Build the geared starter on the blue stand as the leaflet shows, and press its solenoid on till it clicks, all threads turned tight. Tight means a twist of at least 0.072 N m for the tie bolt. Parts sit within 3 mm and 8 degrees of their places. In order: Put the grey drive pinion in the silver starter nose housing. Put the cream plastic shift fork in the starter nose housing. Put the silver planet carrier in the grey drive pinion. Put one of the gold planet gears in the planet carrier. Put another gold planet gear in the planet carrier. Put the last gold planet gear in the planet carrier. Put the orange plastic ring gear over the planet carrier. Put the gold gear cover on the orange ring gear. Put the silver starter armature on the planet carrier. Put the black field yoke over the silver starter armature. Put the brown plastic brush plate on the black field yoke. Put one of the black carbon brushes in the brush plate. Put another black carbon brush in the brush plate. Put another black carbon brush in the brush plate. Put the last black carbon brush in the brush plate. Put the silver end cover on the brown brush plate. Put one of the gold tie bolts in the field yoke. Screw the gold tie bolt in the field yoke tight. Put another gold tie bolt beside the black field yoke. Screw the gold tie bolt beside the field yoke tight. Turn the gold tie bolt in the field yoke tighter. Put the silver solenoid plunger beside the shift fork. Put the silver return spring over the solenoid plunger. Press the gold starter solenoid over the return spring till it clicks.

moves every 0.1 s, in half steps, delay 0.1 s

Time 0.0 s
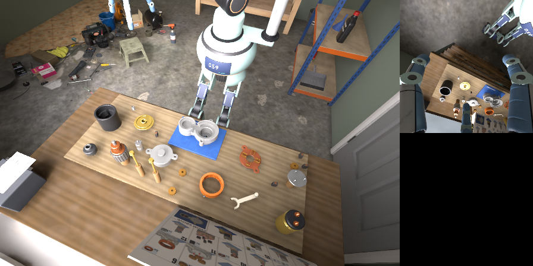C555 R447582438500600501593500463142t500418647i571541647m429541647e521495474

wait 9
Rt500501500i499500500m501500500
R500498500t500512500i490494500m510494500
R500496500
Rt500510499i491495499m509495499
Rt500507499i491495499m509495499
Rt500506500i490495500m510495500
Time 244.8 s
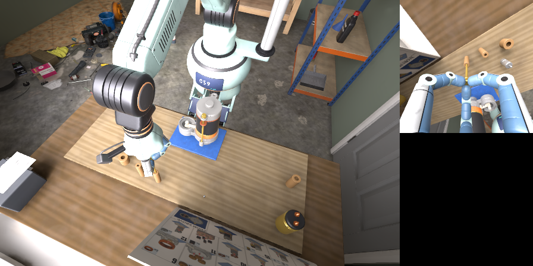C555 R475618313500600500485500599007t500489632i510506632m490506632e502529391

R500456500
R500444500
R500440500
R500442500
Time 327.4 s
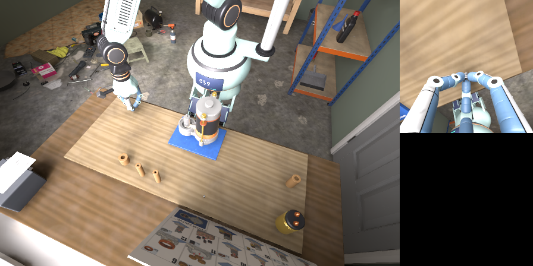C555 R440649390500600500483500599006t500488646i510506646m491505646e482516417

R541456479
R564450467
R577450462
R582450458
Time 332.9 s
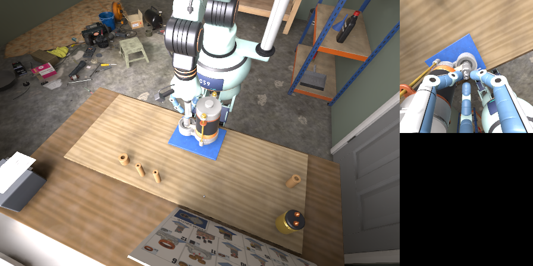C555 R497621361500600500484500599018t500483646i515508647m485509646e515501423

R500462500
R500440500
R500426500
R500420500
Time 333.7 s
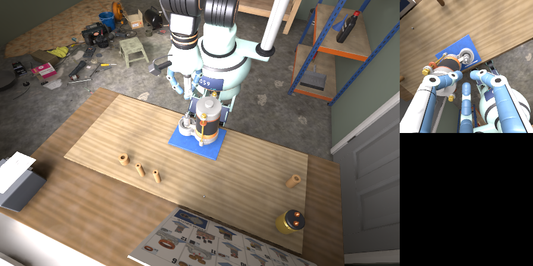C555 R497598361500600500484500599018t500483646i515508647m485509646e518496435

hold
hold
hold
B500503500
B500507500
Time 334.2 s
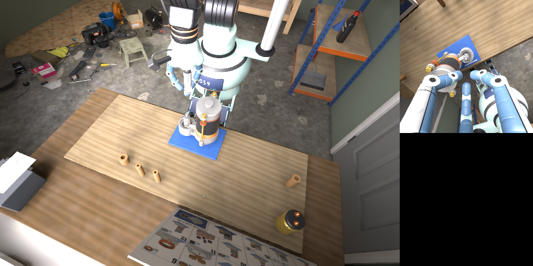C555 R497596361500600500484500599018t500483646i515508647m485509646e519495436

B500512500
B500518500
B500523501
B500526501
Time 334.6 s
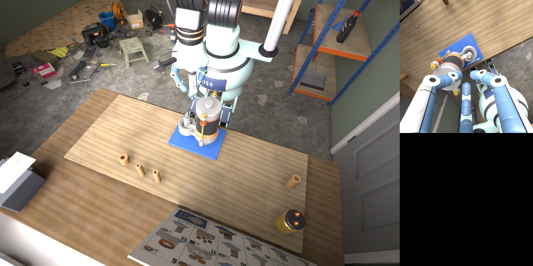C555 R501596360500600500484500599018t500483646i515508647m485509646e523495434

B501529500
B501532500
B500535501
B500536501
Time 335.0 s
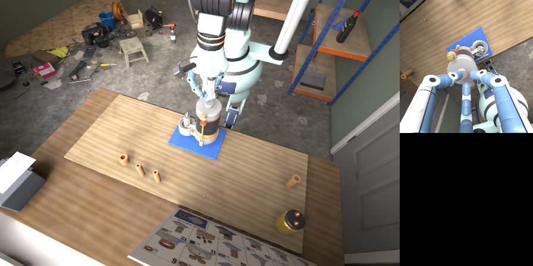C555 R511596356500600500483500599018t500483646i515508647m485509646e535495429

B500537501
B500537501
B500536500
B500534500
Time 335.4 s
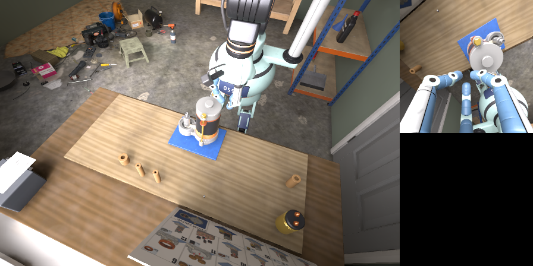C555 R527596350500600500483500599018t500483646i515508647m485509646e550495424

R500500500 B500531501
B501528501
B501525500
B500521500
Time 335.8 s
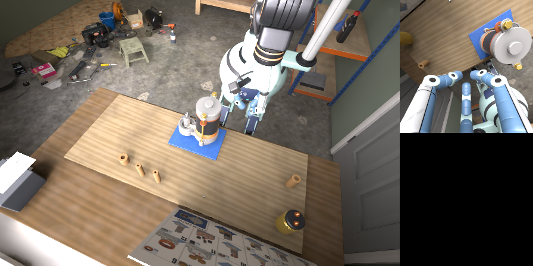C555 R541596344500600500483500599018t500483646i515508647m485509646e563495419

B500516500
B500511500
hold
hold
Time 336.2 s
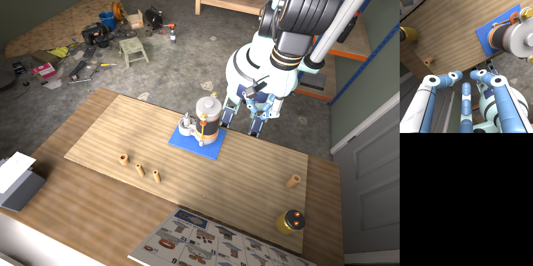C555 R549596341500600500483500599018t500483646i515508647m485509646e570495416

hold
hold
hold
R507508484500492500500t500494500i505503499m494503500
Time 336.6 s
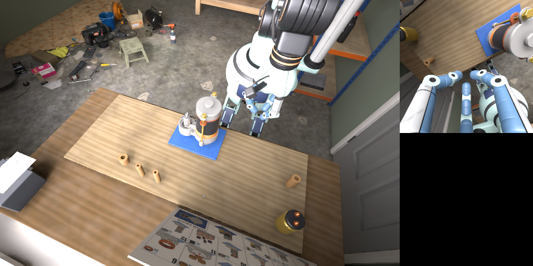C555 R548596341500600500483500599018t500483646i515508647m485509646e570495416

R512516467500484500500t500482500i516509499m484509500
R520526444500474500500t500479500i519511500m481511500
R527534428500466500500
R531542418500460500500
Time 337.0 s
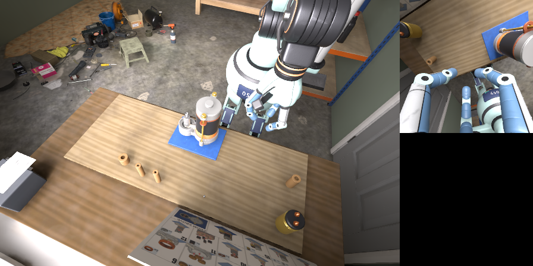C555 R551599334500600501472499596046t500468647i527515646m473515646e569498409

R534544415497458499500
R535544412497458499500
R535542410497458499500
R535544410498456501500
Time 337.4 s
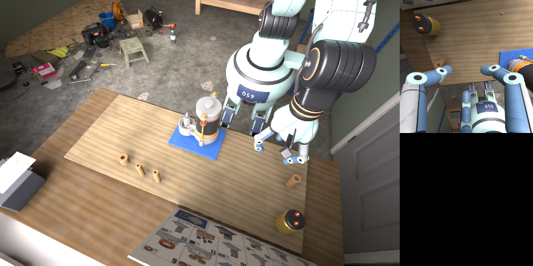C555 R557607318500600501447499585062t500461646i534519647m466520646e569506392

R533544411498456501500
R535544410497456499500
R533542411497458499500
R531540418497462499500
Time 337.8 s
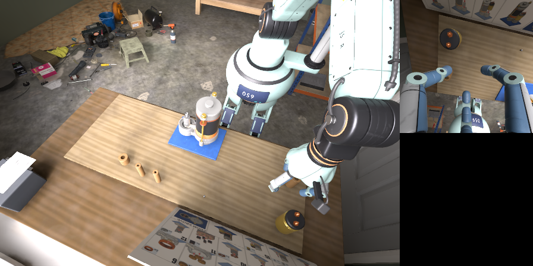C555 R566617297500600501420499560063t500461646i534520647m466520646e571520375

R525536429497466499500
R518524449497474499500
R512516467498482501500
R507508484498492501500
